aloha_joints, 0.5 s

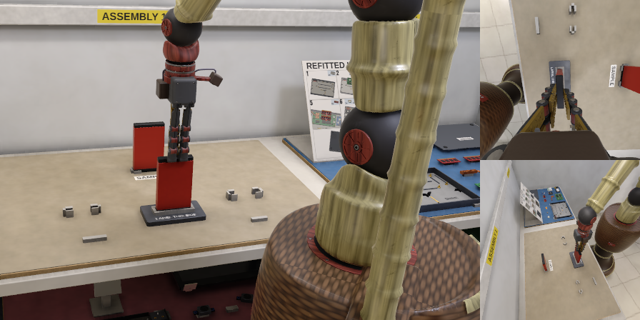R joints 26 9 31 100 1 40 -69, 492 -217 175, 0 1 -100, 68 -73 -1, 15. Torso joints 249. Base. Camera -62 896 705, 31 -86 -40, -92 -37 8
[0.446, 0.157, 0.547, 1.744, 0.014, 0.694, -1.205, 0.11, 0.249, 0.000, 0.000, 0.000]

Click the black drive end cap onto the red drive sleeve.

[0.443, 0.180, 0.564, 1.739, 0.013, 0.658, -1.202, 0.00, 0.249, 0.000, 0.000, 0.000]
